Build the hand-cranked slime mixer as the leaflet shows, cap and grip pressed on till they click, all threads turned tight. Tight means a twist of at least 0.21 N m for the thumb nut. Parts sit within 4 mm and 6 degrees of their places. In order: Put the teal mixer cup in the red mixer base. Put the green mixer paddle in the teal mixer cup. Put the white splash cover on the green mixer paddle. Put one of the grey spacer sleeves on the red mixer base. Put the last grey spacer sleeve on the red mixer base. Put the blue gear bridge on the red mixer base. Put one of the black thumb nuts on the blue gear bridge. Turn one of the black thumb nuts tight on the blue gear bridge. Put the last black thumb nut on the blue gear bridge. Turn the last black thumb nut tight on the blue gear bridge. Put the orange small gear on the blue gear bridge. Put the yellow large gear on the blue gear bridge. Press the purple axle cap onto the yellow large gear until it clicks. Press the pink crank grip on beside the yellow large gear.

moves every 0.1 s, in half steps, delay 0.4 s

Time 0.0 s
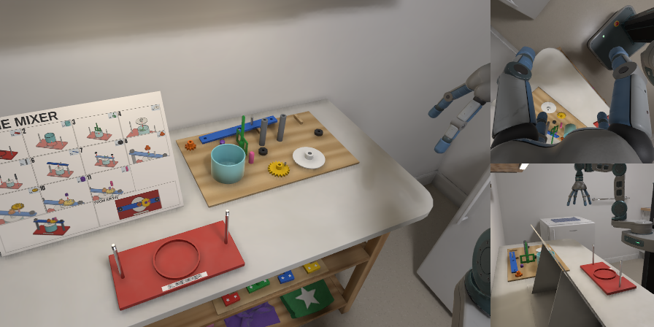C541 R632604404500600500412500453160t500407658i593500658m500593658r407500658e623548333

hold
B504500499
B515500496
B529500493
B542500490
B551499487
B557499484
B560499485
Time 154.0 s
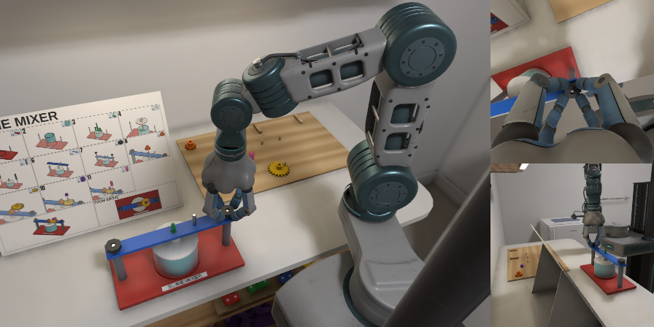C541 R505646383500600500572500430025t500478658i521500658m500522657r478500658e570549381

R500498500500608500500i479500489r521500489
R500498500500608500500i479500488
R500498500500608500500e501506503
R500498500500608500500
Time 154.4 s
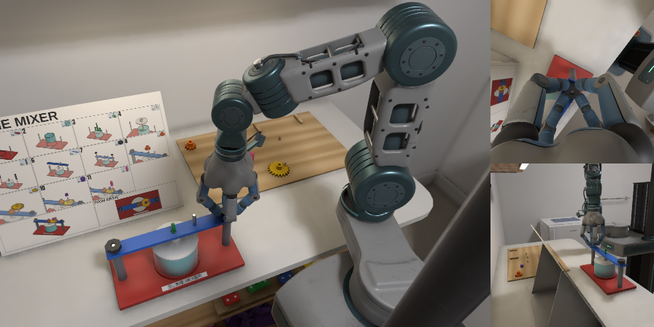C541 R506646383500600500502500400022t500480657i520500657m500521657r479500657e570549381

R500498500500608500500
R499500502498608499500
R499498502500608500500
R499498502500608500500
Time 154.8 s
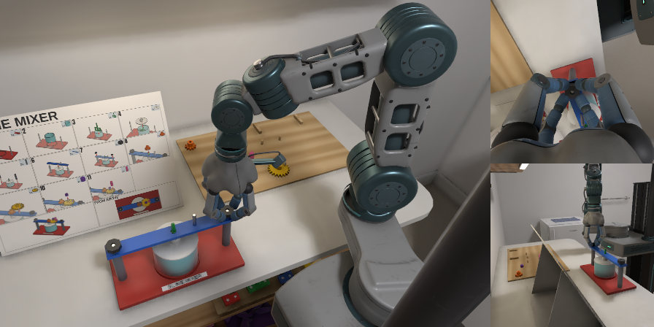C541 R506646383500600500430500428022t500480657i520500657m500521657r479500657e571549381

R499500502500608500500
R499498502499608502500
R499498502499608502500
R501500503500608500500
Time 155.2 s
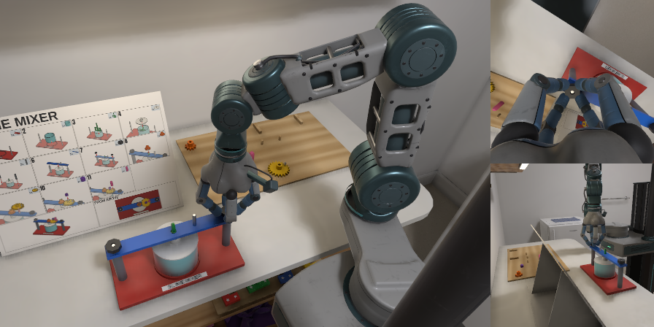C541 R506646383500600500400500498022t500480657i520500657m500521656r479500657e570549381

R501498503500608500500
R501498503500610500500
R501500503500610500500
R502500501500608500500
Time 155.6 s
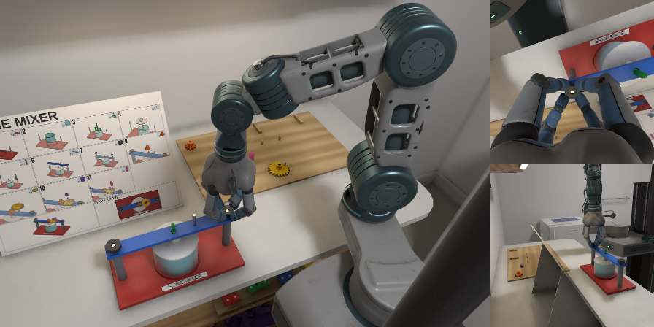C541 R505646383500600500428500569022t500480657i520500657m500521656r479500657e570549381

R502498501500608500500
R502498501500608500500
R502498501500608500500
R502498501500608500500
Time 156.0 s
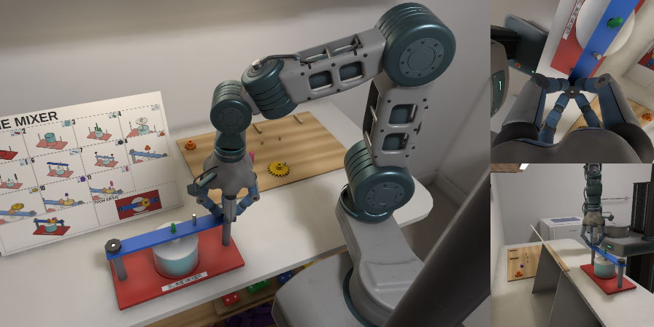C541 R505646383500600500499500600022t500480657i520500657m500521656r479500657e570549381

R502500501500608500500
R502500501500606500500e504504505
R502498501500572500500
R503498499502530501500
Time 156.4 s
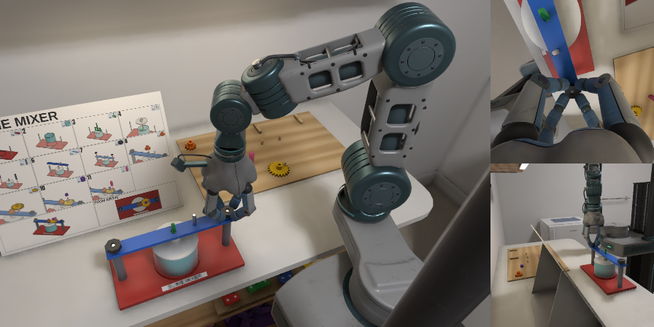C541 R505646383500600500570500572022t500480657i520500657m500521656r479500657e570549380

hold
R502498501500500500500
hold
hold
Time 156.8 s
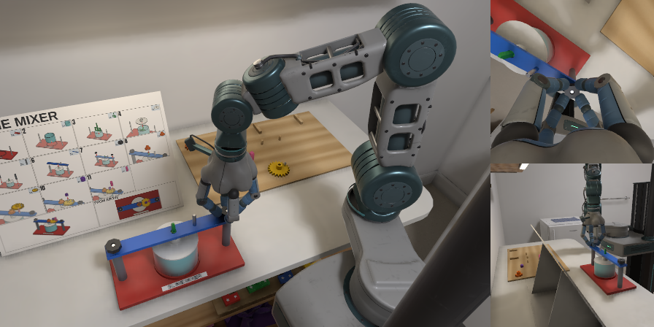C541 R505646383500600500598500518022t500480657i520500657m500521656r479500657e570549381

Rt500508497i487500494m500489495r513500494
Rt500501499i498500499m500498499r502500499
Rt500498500i502500500m500502500r498500500
Rt500496500i504500500m500504500r496500500
R500498500t500494500i506500500m500506500r494500500
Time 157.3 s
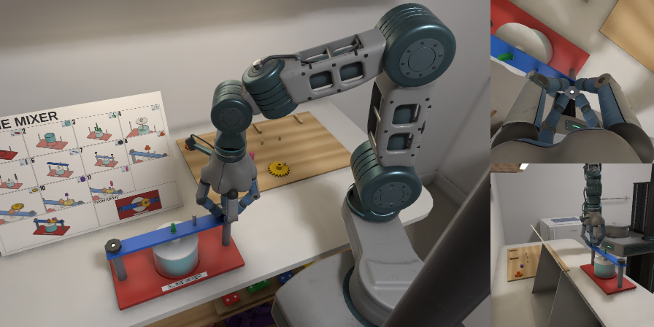C541 R505646383500600500598500517023t500479657i520500657m500521657r479500657e570549381

Rt500494500i506500500
Rt500497500
Rt500499500m500501501
hold
hold
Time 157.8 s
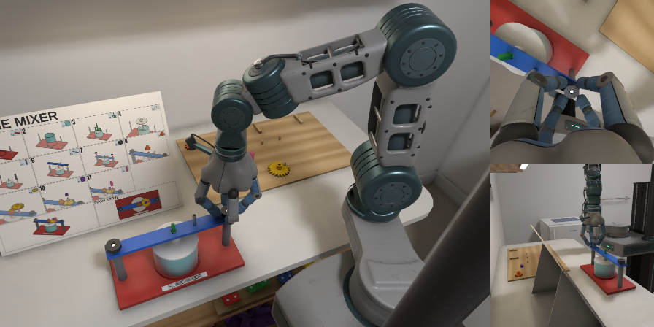C541 R505646383500600500598500517033t500474657i525500657m500526657r474500658e571549381

R500500500500484500500
R500500500500444500500
R500498500500408500500
R500498500500394500500
R500498500500392500500
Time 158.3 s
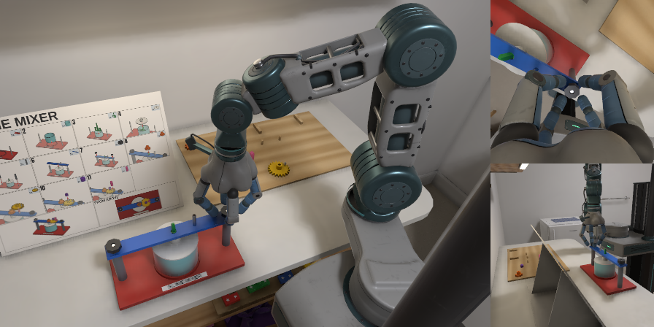C541 R505646383500600500598500519037t500472657i528500657m500528658r471500658e571549381

R501500498500392500500
R501500498500392500500
R500500500500392500500
R500500500500392500500
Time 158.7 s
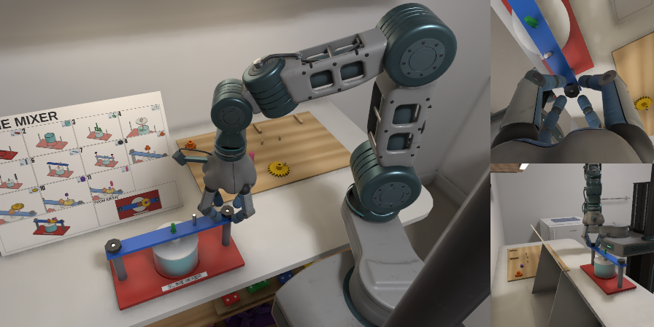C541 R505645383500600500567500574037t500472657i528500657m500528658r471500658e571549381

R500500500500394500500
R502498501500394500500
R502500501500392500500
R500500500500392500500
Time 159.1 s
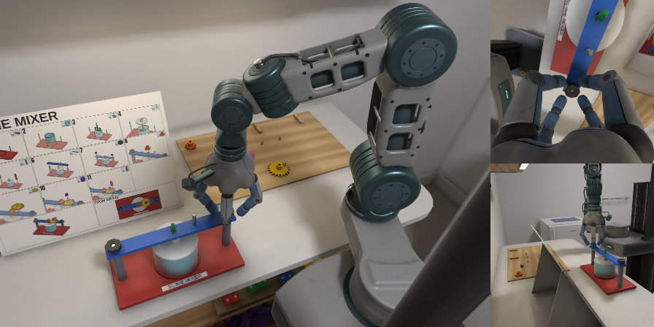C541 R505645383500600500495500600037t500472657i528500657m500528658r471500658e571549381

R500500500500392500500
R500500500500392500500
R500500500500392500500
R500500500502394501500
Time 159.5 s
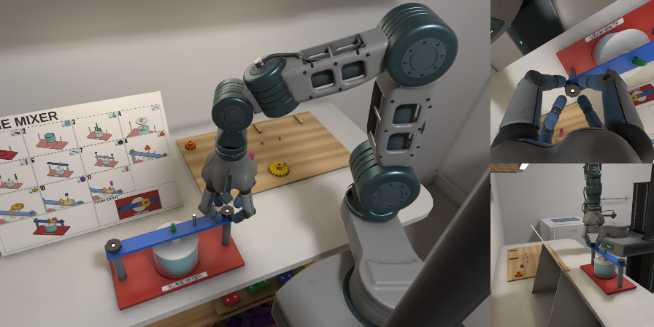C541 R506645383500600500426500567037t500472657i528500657m500528658r471500658e571549381

R500500500502394501500
R500500500501392498500
R500500500501392498500
R500502500500392500500
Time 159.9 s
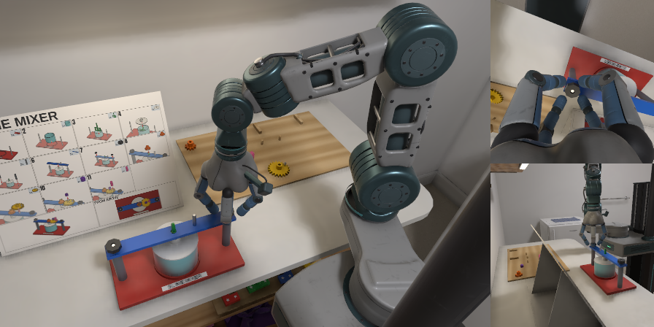C541 R506645383500600499400500495037t500472657i528500657m500528658r471500658e571549381

R500502500500392500500
R500500500500392500500
R500500500502392501500
R500500500502410501500t500505500i495500500m500494500r505500500
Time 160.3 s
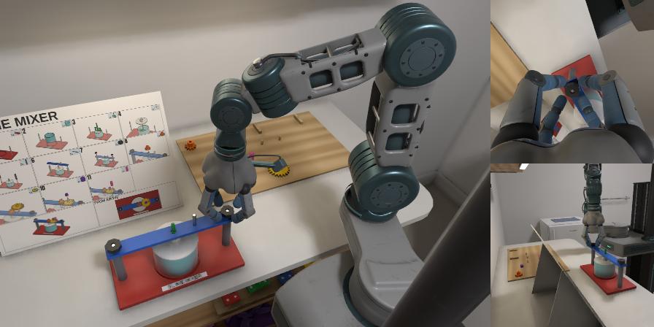C541 R505645383500600500433500426037t500472657i528500657m500528658r471500658e570549381

R500502500500450500500
R500502500500484500500t500505500i495500500m500494500r505500500
Rt500505500i495500500m500495500r506500500
R500500500500518500500t500504500i495500500m500499500
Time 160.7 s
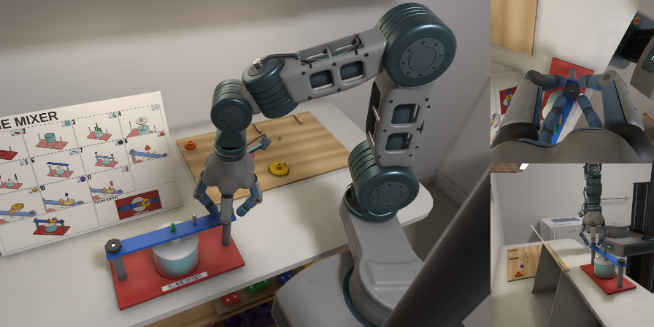C541 R506646383500600500504500400037t500472657i528500657m500528658r472500658e570549381

R500500500500558500500t500505497i491500496m500489495r509500495
R500500500500592500500t500512493i481500489m500479488r519500489
R500500500500606500500t500513492i479500487m500476486r522500487
R500498500500610500500t500513493i479500488m500476487r522500488
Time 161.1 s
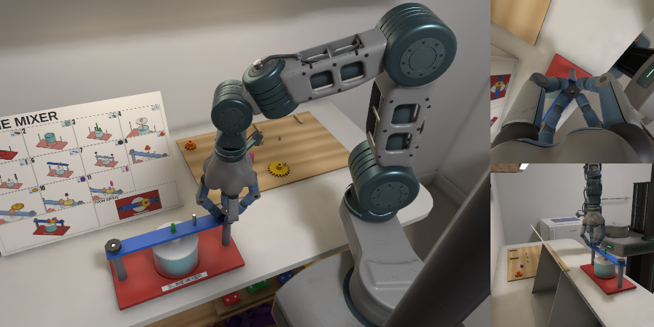C541 R506646383500600500517500401025t500478658i522500658m500522658r478500658e570549381

R500498500500610500500t500515492i476500486m500473485r525500486
R500498500500610500500t500517491i473500484m500471482r527500483
R500498500500608500500r528500483
R500498500500608500500
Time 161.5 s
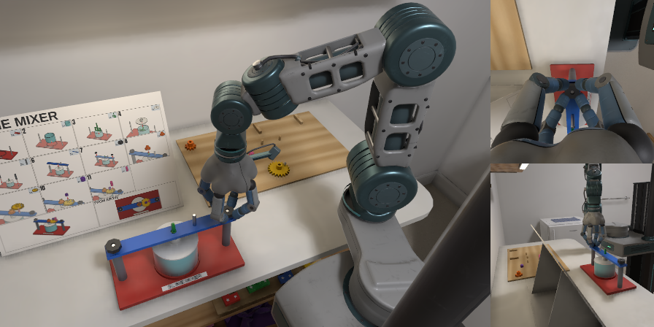C541 R505646383500600500454500411022t500480656i520500656m500520657r479500657e570549381

R500498500500608500500
R502498501500602500500i473500483m500471482
R502498501500580500500
R500498500500562500500
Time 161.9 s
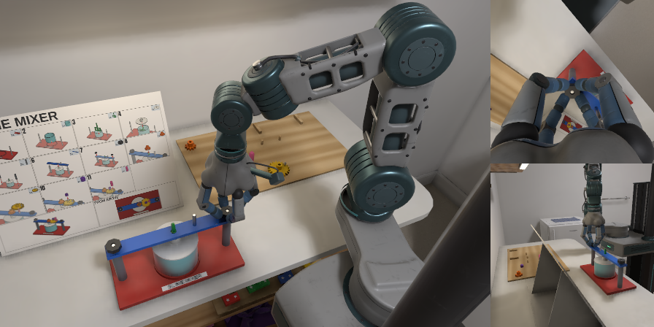C541 R505646383500600500404500471021t500480656i520500656m500520657r480500656e570549381

R500498500500554500500
R502498501500552500500e504506505
R502498501499552502500
R502498501499552502500
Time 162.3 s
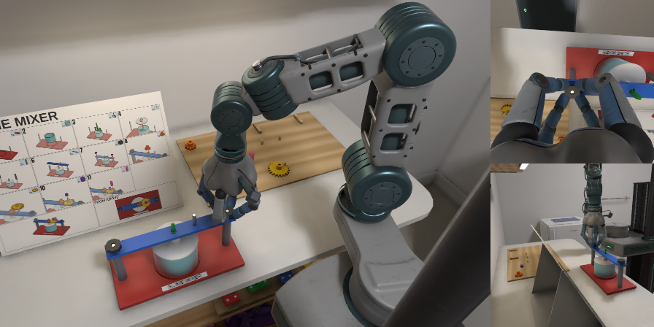C541 R505646383500600500407500536021t500480656i520500656m500520657r480500656e570549380

R500498500498552499500
R500498500500552500500i474500484m500472483r526500484
R502498501500552500500t500512495i481500490m500479489r519500490
R500498500500552500500
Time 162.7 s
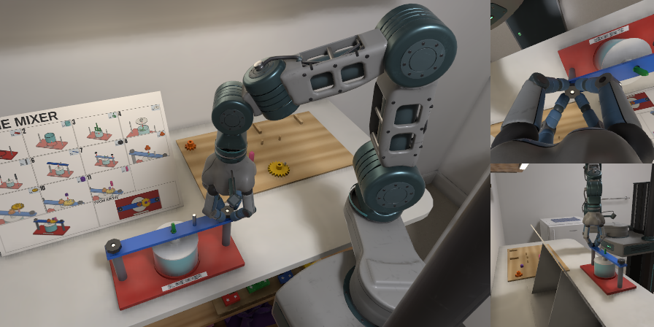C541 R505646383499600500427499568021t500480656i520500656m500520657r480500656e570549381

R500498500500552500500t500513494i479500489m500477488r521500489
R502498501500552500500t500512494i481500490m500479489r519500490
R502498501500554500500
R500498500500554500500t500513493i479500488m500477487r522500488
